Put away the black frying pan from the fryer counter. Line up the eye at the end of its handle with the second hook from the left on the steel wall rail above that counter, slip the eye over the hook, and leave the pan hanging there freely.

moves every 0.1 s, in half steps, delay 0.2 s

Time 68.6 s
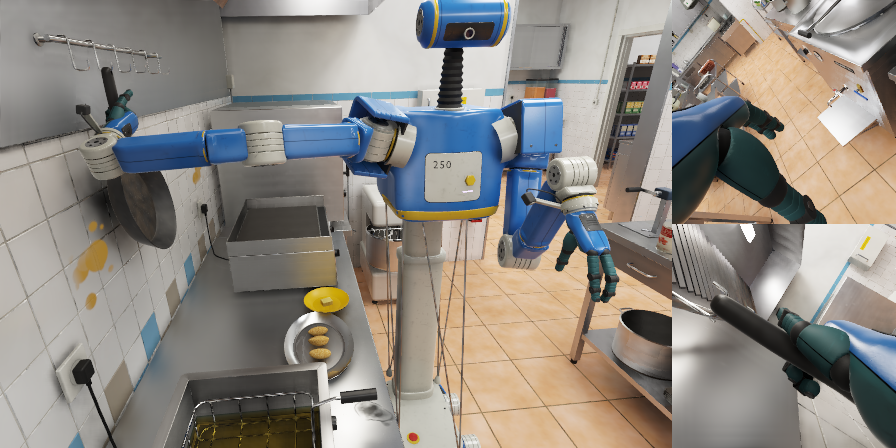C521 R358514482421469553557493582000t564596579i522550591m505543587e461531450 L621598411500600500492500600096t515512623i521394624m504394625e627616482

Ri501510502m500513503
hold
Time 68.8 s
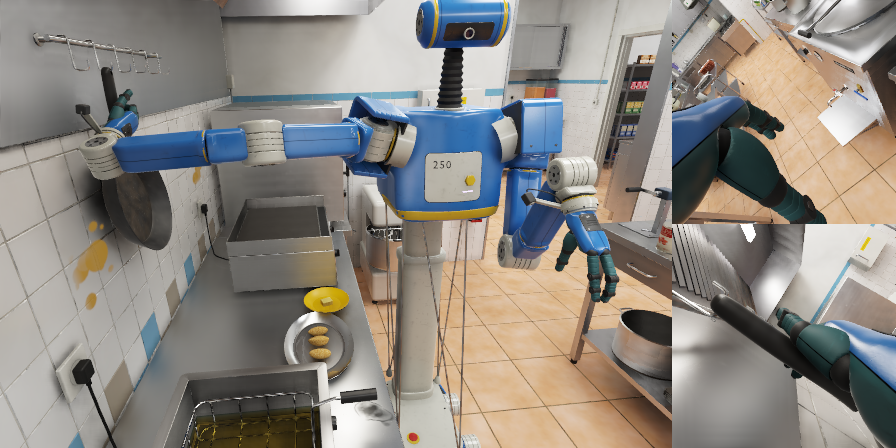C521 R358514482421469553557493582000t564596579i522575604m505576610e461531450 L621598411500600500492500600096t515512623i521394624m504394625e627616482

hold
hold
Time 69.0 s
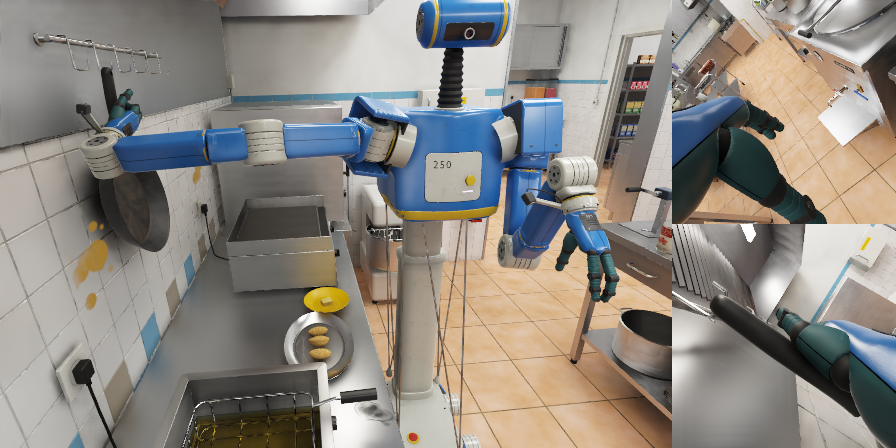C521 R358514482421470553557493582000t564596579i523580605m505583611e461531450 L622598411500600500492500600096t515512623i521394624m504394625e627616482

R509498505499502502500
R519498506499502504500
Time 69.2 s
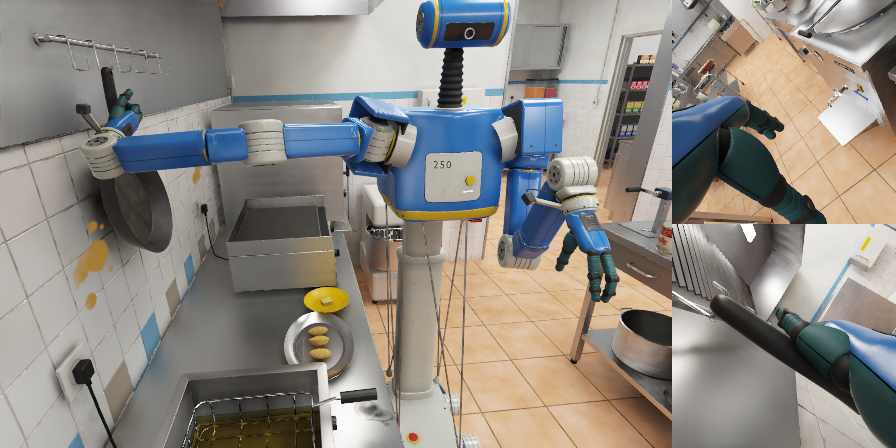C521 R358514482421470553557493582000t564596579i523581605m505584611e461531450 L622598411500600500492500600096t515512623i521394624m504394625e627616482

R532498505
R550498506
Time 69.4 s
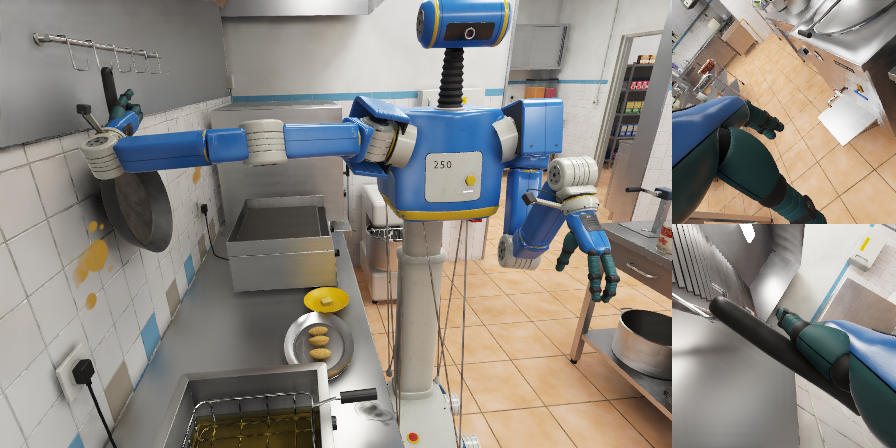C521 R359514482421469553558493581000t564596579i523581605m505584611e461531449 L622598411500600500492500600096t515512623i521394624m504394625e627616482

R569496508499498502500
R586494507499494502500e586476427
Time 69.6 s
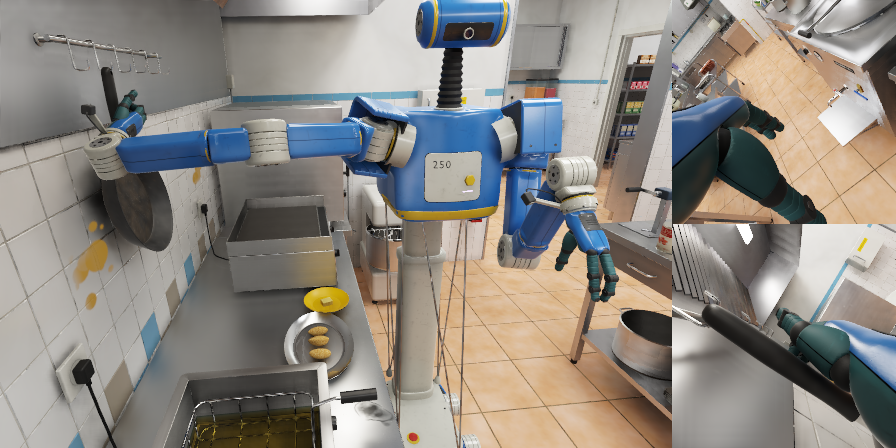C521 R361515483422469553558494581000t564596579i523581605m505584611e463531447 L621598411500600500492500600096t515512623i521394624m504394625e627616482

R594494505499486502500e601478426
R596494506500476500500e613482429
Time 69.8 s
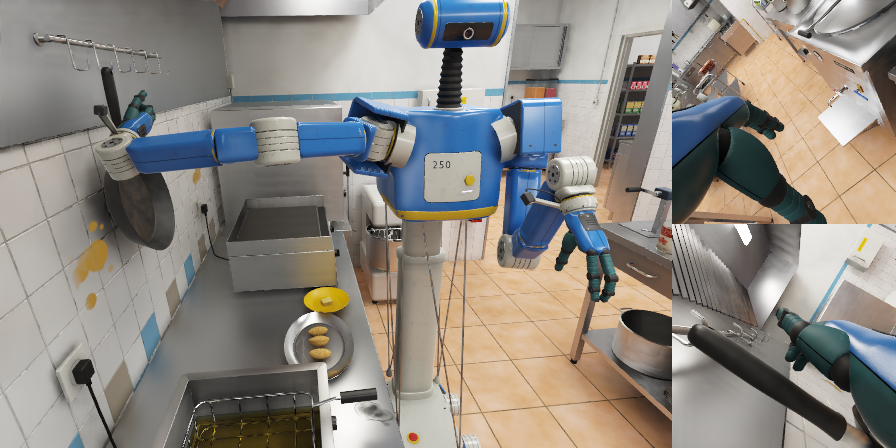C521 R368515483421468552557494582000t564596579i523581605m505584611e470529440 L621598411500600500492500600096t515512623i521394624m504394625e627616482

R593496504500470500500
R587496503500466500500
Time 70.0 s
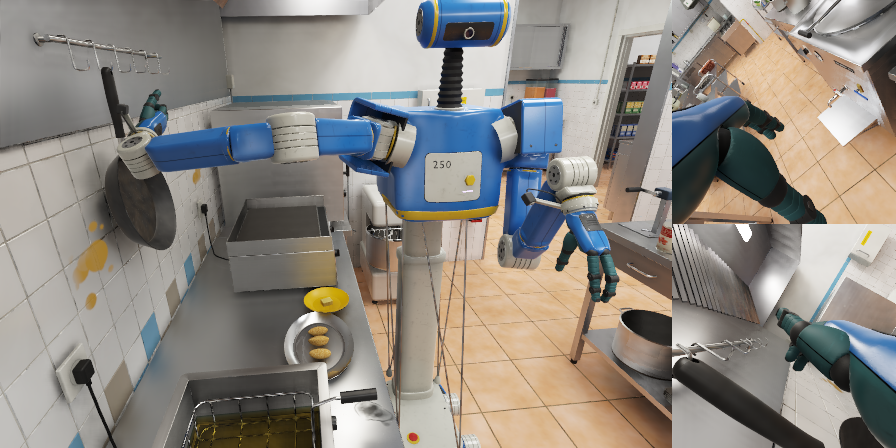C521 R377515483418468548552494585000t564596579i523581605m505584611e480526432 L622598411500600500492500600096t515512623i521394624m504394625e627616482

R581498501498464501500
R575498501498466499500
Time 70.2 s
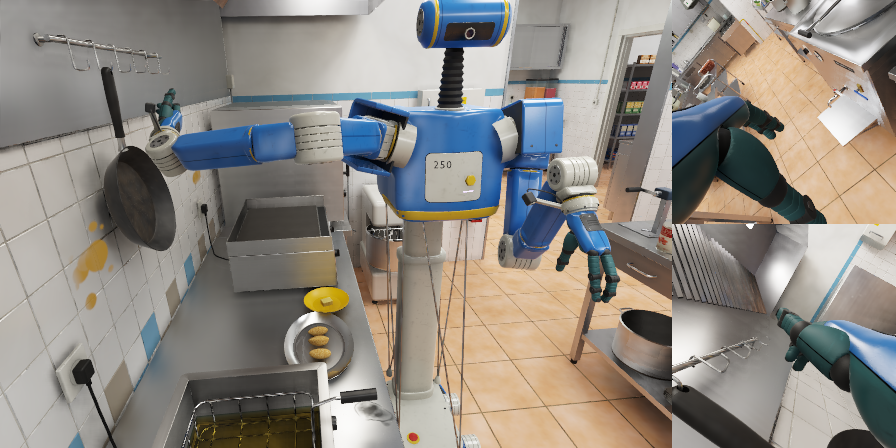C521 R385514482413468538542494591000t564596579i523581605m505584611e491526426 L622598411500600500492500600096t515512623i521394624m504394625e627616482

R569498500498468499500
R560498501500472500500
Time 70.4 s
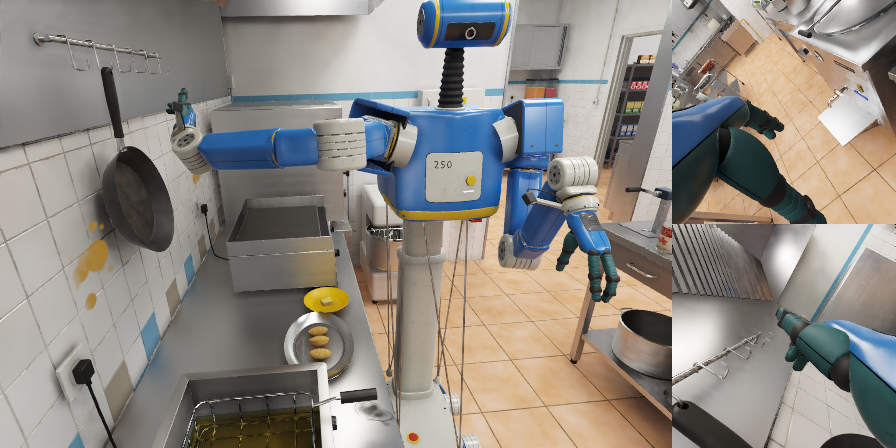C521 R393514482409468527530495595000t564596579i523581605m505584611e502528421 L622598411500600500492500600096t515512623i521394624m504394625e627616482

R552496501500476500500
R541498502500480500500
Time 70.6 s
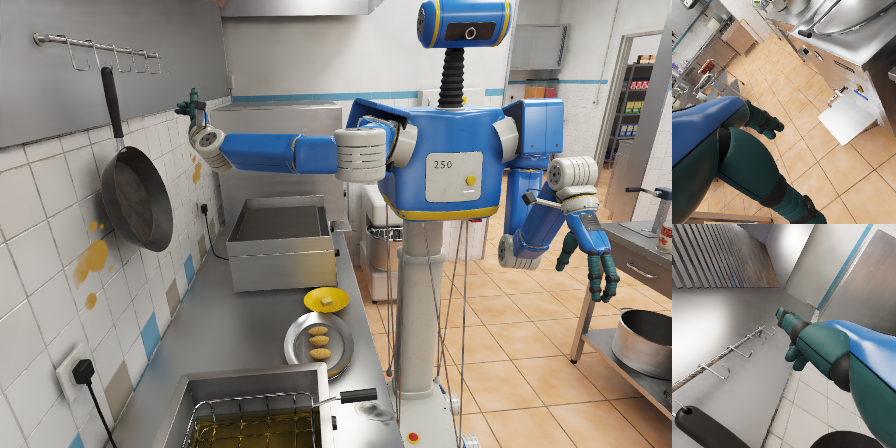C521 R399514481407468517519495598000t564596579i523581605m505584611e511532419 L622598411500600500492500600096t515512623i521394624m504394625e627616482

R530498503500486500500
R516498503
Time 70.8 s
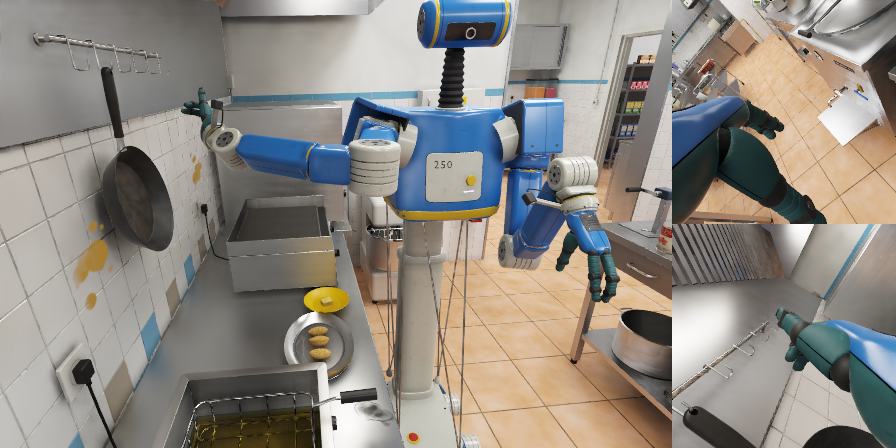C521 R404514480406468509512494599000t564596579i523581605m505584611e517538418 L622598411500600500492500600096t515512623i521394624m504394625e627616482

hold
hold
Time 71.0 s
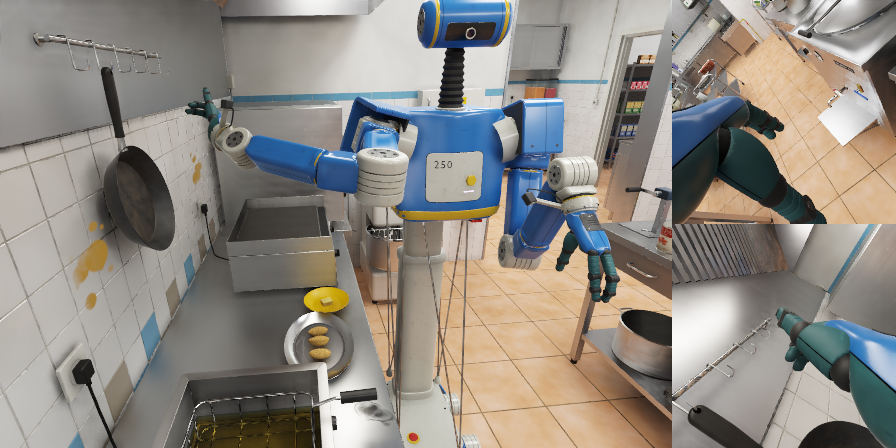C521 R406514480405468505507494600000t564596579i523581605m505584611e521543418 L622598411500600500492500600096t515512623i521394624m504394625e627616482

hold
hold
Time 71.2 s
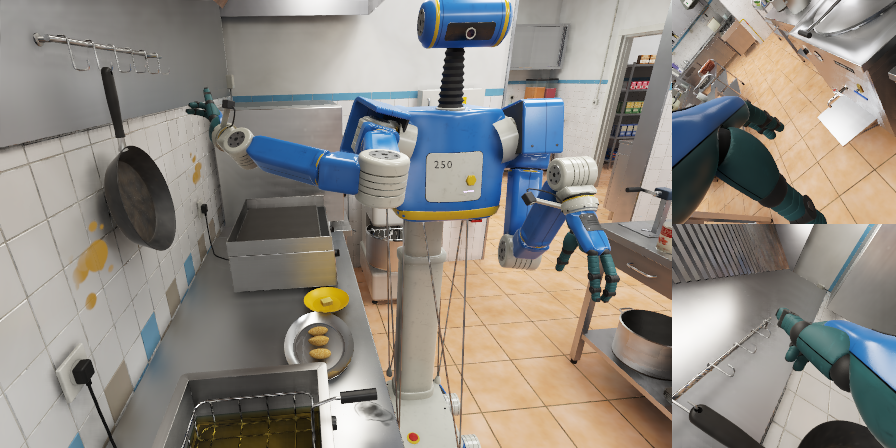C521 R406514480405468505507494600000t564596579i523581605m505584611e521544418 L622598411500600500492500600096t515512623i521394624m504394625e627616482

hold
hold
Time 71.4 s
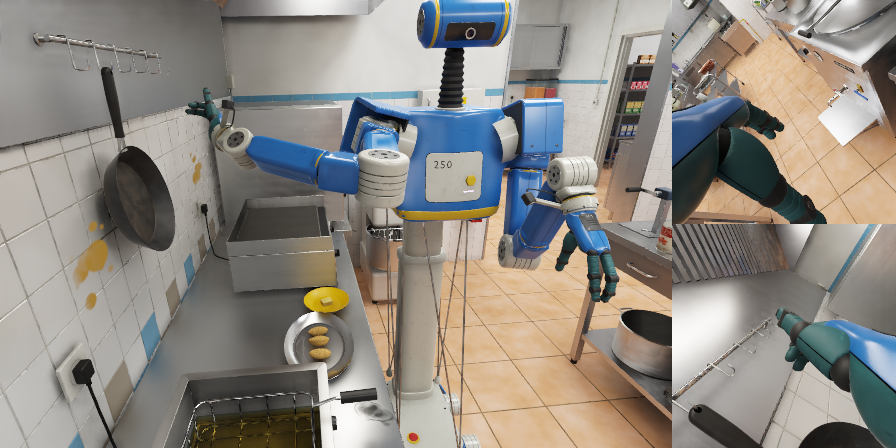C521 R406514480405468505507494600000t564596579i523581605m505584611e521544418 L621598411500600500492500600096t515512623i521394624m504394625e627616482

hold
R501496502
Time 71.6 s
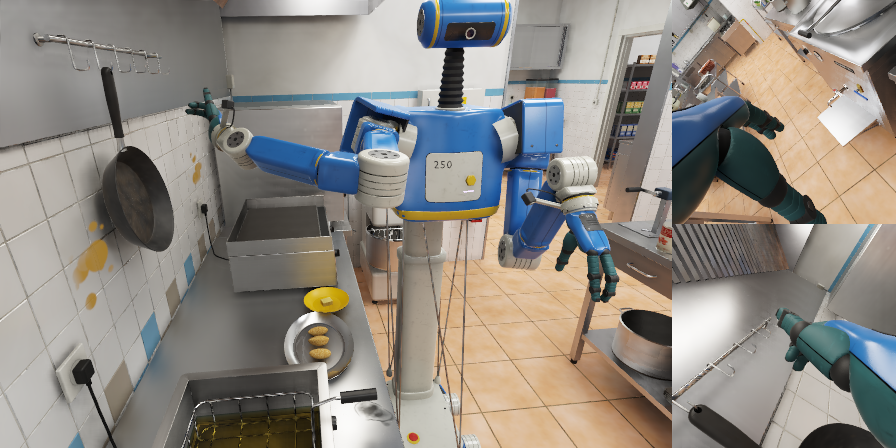C521 R406514480405468505507494600000t564596579i523581605m505584611e521544418 L622598411500600500492500600096t515512623i521394624m504394625e627616482

hold
hold
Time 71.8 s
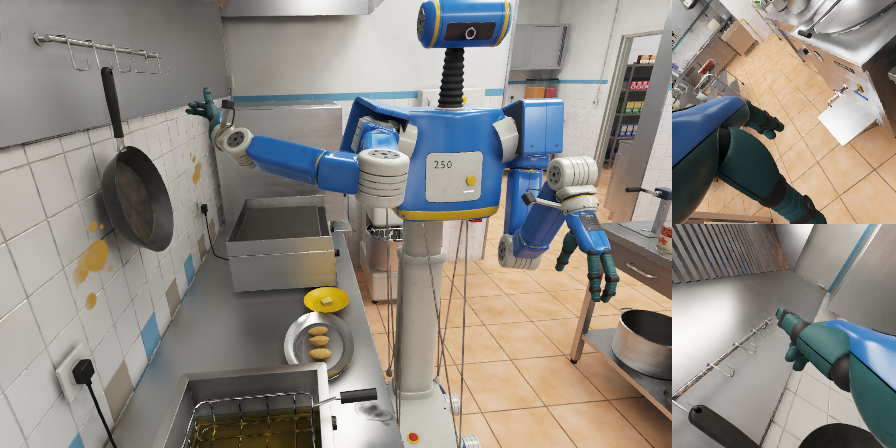C521 R406514480405468505507494600000t564596579i523581605m505584611e521544418 L622598411500600500492500600096t515512623i521394624m504394625e627616482

hold
hold
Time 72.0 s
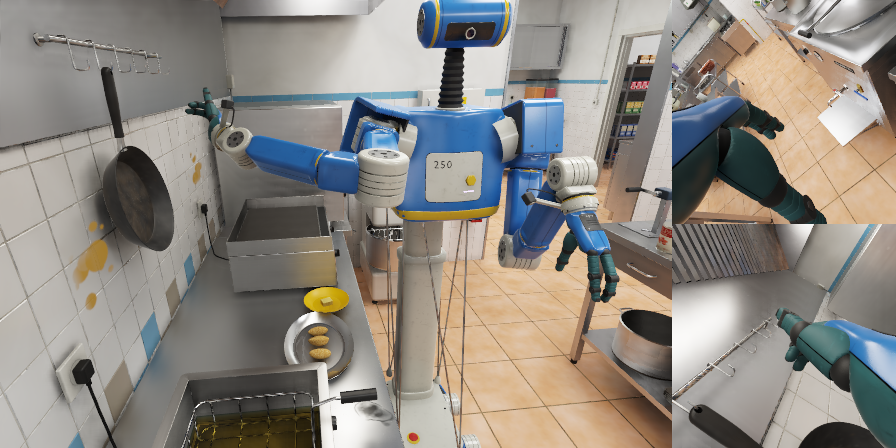C521 R406514480405468505507494600000t564596579i523581605m505584611e521543418 L622598411500600500492500600096t515512623i521394624m504394625e627616482

hold
hold
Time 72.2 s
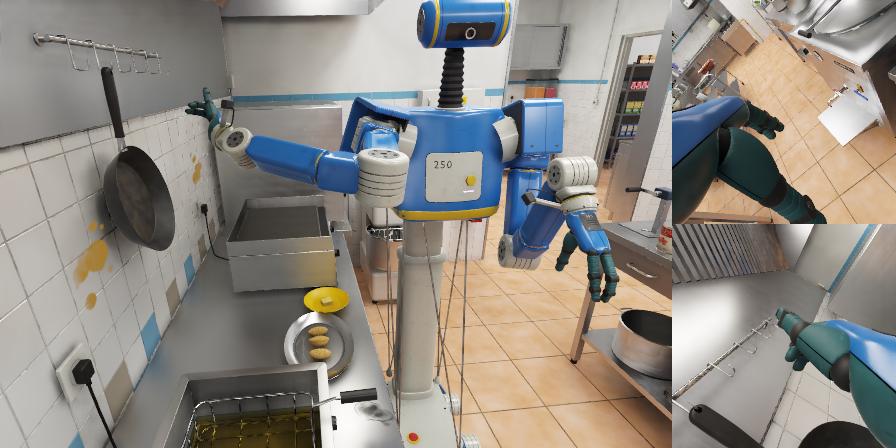C521 R406514480405468505507494600000t564596579i523581605m505584611e521543418 L622598411500600500492500600096t515512623i521394624m504394625e627616482

hold
hold
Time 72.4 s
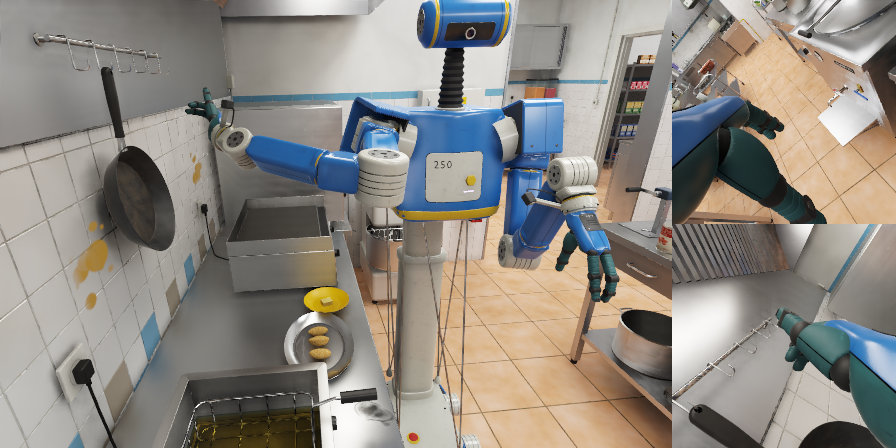C521 R406514480405468505507494600000t564596579i523581605m505584611e521543418 L622598411500600500492500600096t515512623i521394624m504394625e627616482

hold
hold
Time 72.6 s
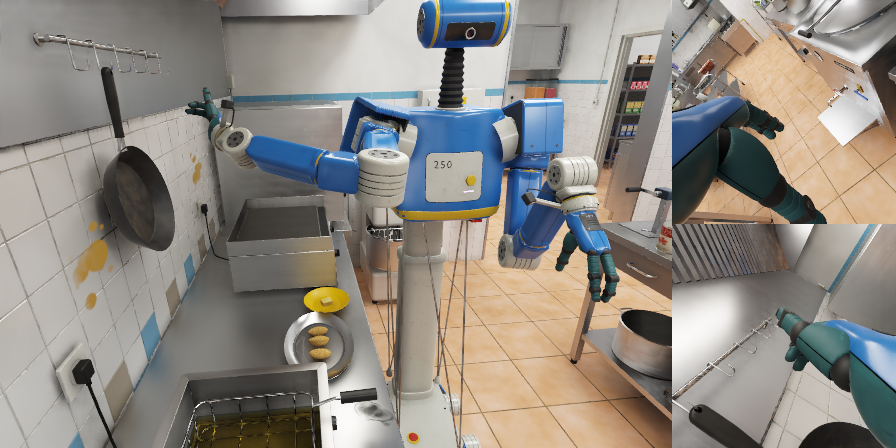C521 R406514480405468505507494600000t564596579i523581605m505584611e521543418 L622598411500600500492500600096t515512623i521394624m504394625e627616482

hold
hold
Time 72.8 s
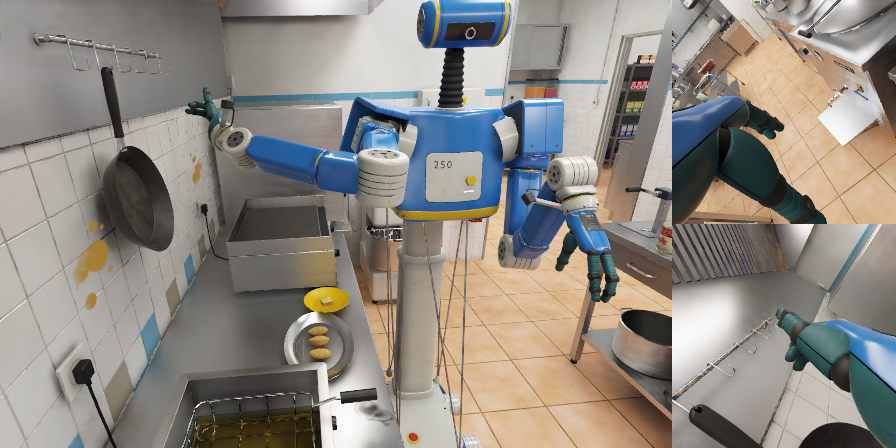C521 R406514480405468505507494600000t564596579i523581605m505584611e521543418 L622598411500600500492500600096t515512623i521394624m504394625e627616482

hold
hold
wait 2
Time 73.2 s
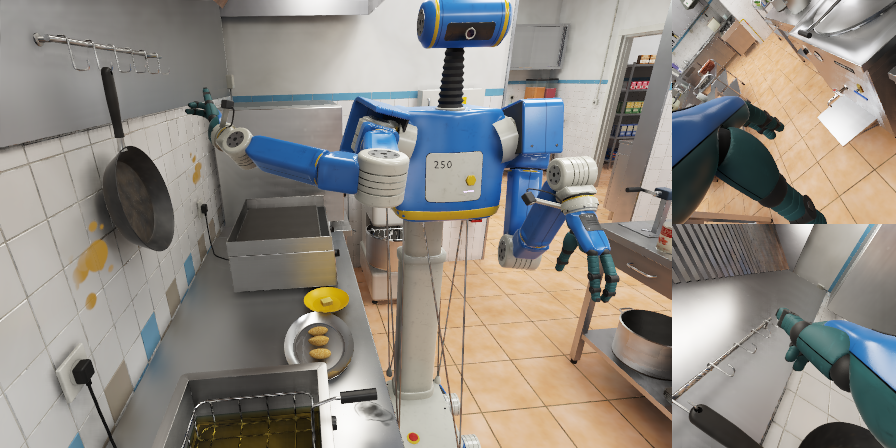C521 R406514480405468505507494600000t564596579i523581605m505584611e521543418 L622598411500600500492500600096t515512623i521394624m504394625e627616482

hold
hold
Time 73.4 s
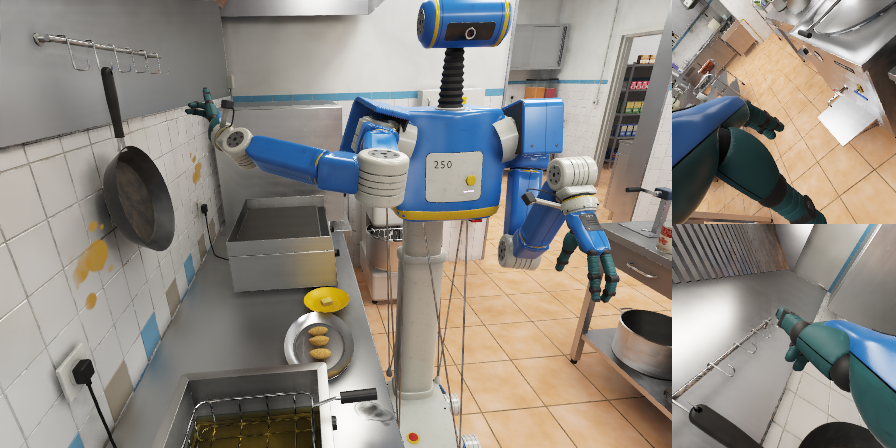C521 R406514480405468505507494600000t564596579i523581605m505584611e521543418 L622598411500600500492500600096t515512623i521394624m504394625e627616482

hold
hold
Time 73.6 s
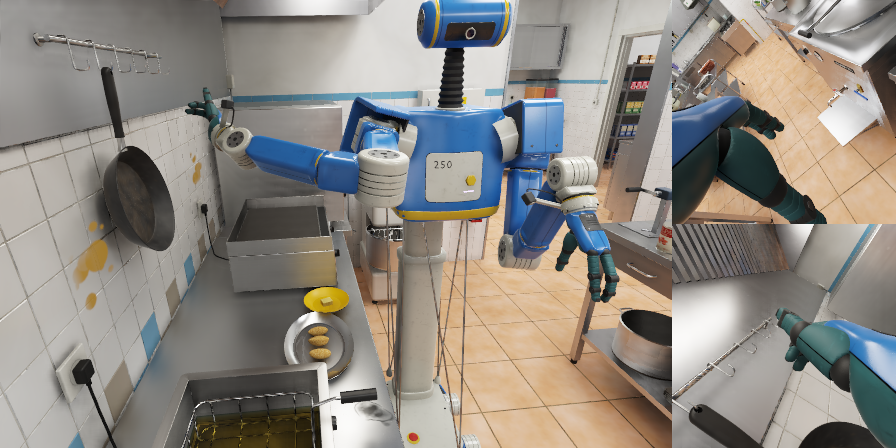C521 R406514480405468505507494600000t564596579i523581605m505584611e521543418 L622598411500600500492500600096t515512623i521394624m504394625e627616482

hold
hold
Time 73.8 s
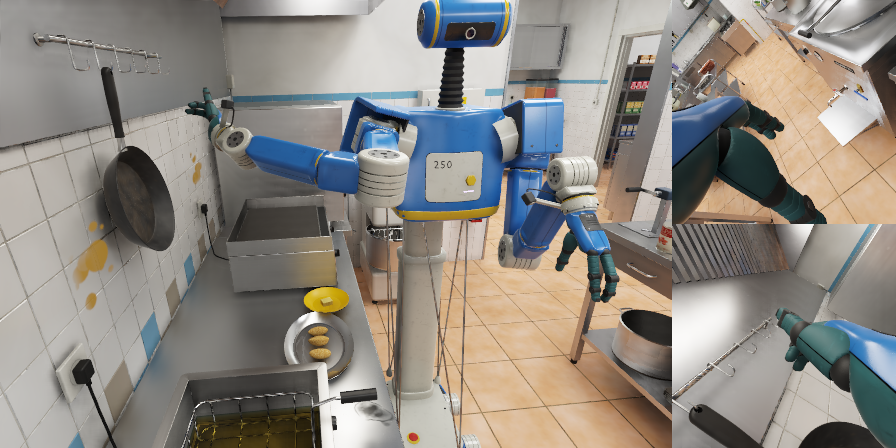C521 R406514480405468505507494600000t564596579i523581605m505584611e521543418 L622598411500600500492500600096t515512623i521394624m504394625e627616482

hold
hold
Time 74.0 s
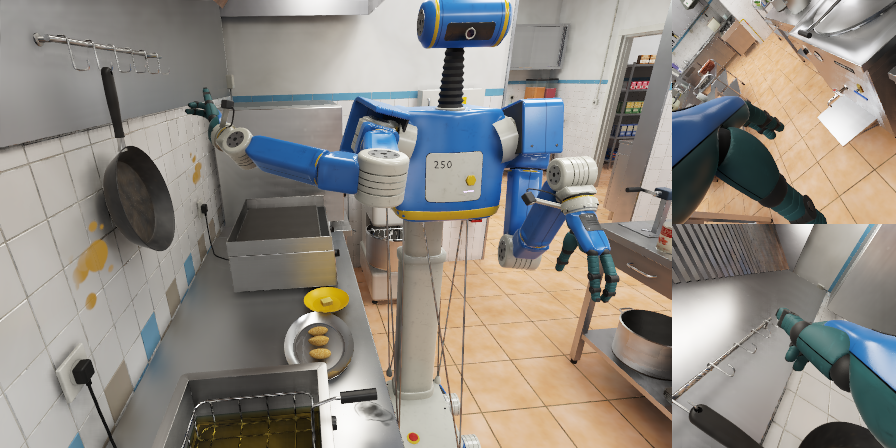C521 R406514480405468505507494600000t564596579i523581605m505584611e521543418 L622598411500600500492500600096t515512623i521394624m504394625e627616482

done
